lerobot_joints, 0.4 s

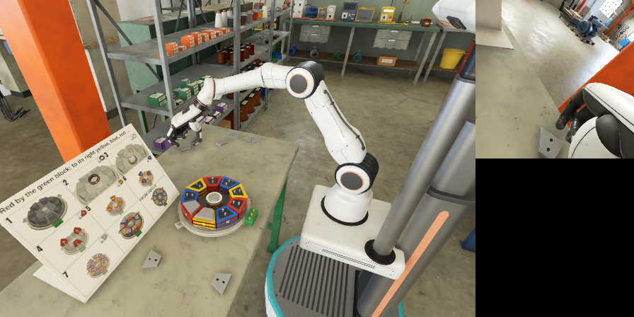R joints 13 34 77 24 54 -82, 781 -42 18, 3 1 -100, 83 55 3, 33, tips 22 29 161, 22 104 162, 9 62 105, -14 57 94, -30 56 85. Torso joints 352. Base. Camera 166 790 660, 32 -75 -58, -92 -39 0
{"j1.pos": 12.6, "j2.pos": 34.4, "j3.pos": 77.4, "j4.pos": 24.4, "j5.pos": 53.5, "j6.pos": -82.4, "grip.pos": 24, "thumb_x.pos": 22.1, "thumb_y.pos": 28.8, "thumb_z.pos": 161.0, "index_x.pos": 22.0, "index_y.pos": 104.5, "index_z.pos": 162.3, "middle_x.pos": 8.9, "middle_y.pos": 61.9, "middle_z.pos": 105.2, "ring_x.pos": -14.0, "ring_y.pos": 57.2, "ring_z.pos": 93.8, "little_x.pos": -30.0, "little_y.pos": 55.8, "little_z.pos": 84.6, "t1.pos": 352.5, "forward.pos": 0.0, "left.pos": 0.0, "turn_left.pos": 0.0}

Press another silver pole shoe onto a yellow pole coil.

{"j1.pos": 12.6, "j2.pos": 34.5, "j3.pos": 77.7, "j4.pos": 25.0, "j5.pos": 53.0, "j6.pos": -82.8, "grip.pos": 23, "thumb_x.pos": 22.6, "thumb_y.pos": 31.3, "thumb_z.pos": 158.0, "index_x.pos": 22.5, "index_y.pos": 102.0, "index_z.pos": 159.3, "middle_x.pos": 8.9, "middle_y.pos": 61.9, "middle_z.pos": 105.3, "ring_x.pos": -14.1, "ring_y.pos": 57.3, "ring_z.pos": 94.2, "little_x.pos": -29.5, "little_y.pos": 55.9, "little_z.pos": 84.7, "t1.pos": 352.4, "forward.pos": 0.0, "left.pos": 0.0, "turn_left.pos": 0.0}
